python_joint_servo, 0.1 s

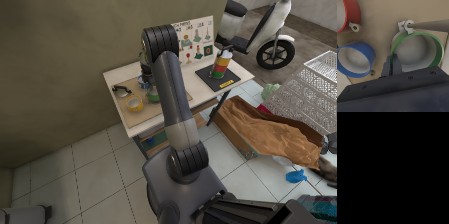R joints 10 51 72 0 56 74, 584 -89 78, 0 0 -100, -99 -10 0, 4. Torso joints 512. Base. Camera 2 118 718, 46 -27 -84, -51 -86 0
arm.servo_j([0.171, 0.897, 1.256, 0.005, 0.983, 1.294])
arm.gripper.move(0.004)
torso.move(0.512)
base.move(0.000, 0.000, 0.000)

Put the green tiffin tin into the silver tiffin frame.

arm.servo_j([0.169, 0.927, 1.264, 0.005, 0.946, 1.296])
arm.gripper.move(0.000)
